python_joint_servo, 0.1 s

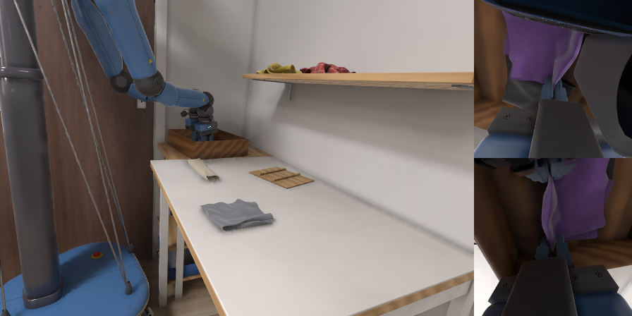R joints -24 21 64 -1 -77 -72, 550 -6 43, 14 5 -99, 98 10 14, 18. L joints -15 17 72 -5 -82 -68, 553 107 48, 13 5 -99, -98 -10 -14, 7. Torso joints 734. Base. Camera -68 -1113 336, 56 79 -25, 82 -56 8
right.servo_j([-0.425, 0.375, 1.123, -0.010, -1.348, -1.253])
right.gripper.move(0.018)
left.servo_j([-0.263, 0.297, 1.255, -0.082, -1.434, -1.195])
left.gripper.move(0.007)
torso.move(0.734)
base.move(0.000, 0.000, 0.000)

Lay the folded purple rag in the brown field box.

right.servo_j([-0.427, 0.374, 1.130, -0.011, -1.355, -1.250])
left.servo_j([-0.262, 0.295, 1.262, -0.082, -1.441, -1.196])
left.gripper.move(0.018)
